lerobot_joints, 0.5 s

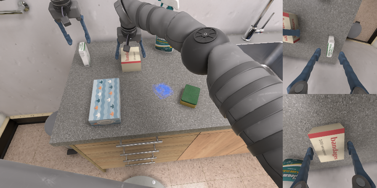R joints 94 -21 -109 29 -103 84 -170, 677 160 47, 24 7 -97, -26 97 1, 124. L joints 114 49 -115 80 -109 94 -162, 636 387 138, 17 5 -98, -32 95 0, 67. Camera 93 12 509, 60 9 -80, 16 -99 0
{"right_j1.pos": 93.5, "right_j2.pos": -20.8, "right_j3.pos": -108.9, "right_j4.pos": 28.6, "right_j5.pos": -103.0, "right_j6.pos": 84.3, "right_j7.pos": -169.8, "right_grip.pos": 100, "left_j1.pos": 113.8, "left_j2.pos": 49.0, "left_j3.pos": -115.5, "left_j4.pos": 80.3, "left_j5.pos": -109.3, "left_j6.pos": 94.3, "left_j7.pos": -161.5, "left_grip.pos": 54}

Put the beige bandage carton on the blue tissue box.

{"right_j1.pos": 91.5, "right_j2.pos": -20.9, "right_j3.pos": -109.3, "right_j4.pos": 28.3, "right_j5.pos": -103.4, "right_j6.pos": 82.4, "right_j7.pos": -168.8, "right_grip.pos": 100, "left_j1.pos": 113.8, "left_j2.pos": 49.0, "left_j3.pos": -115.5, "left_j4.pos": 80.3, "left_j5.pos": -109.3, "left_j6.pos": 94.3, "left_j7.pos": -161.5, "left_grip.pos": 54}
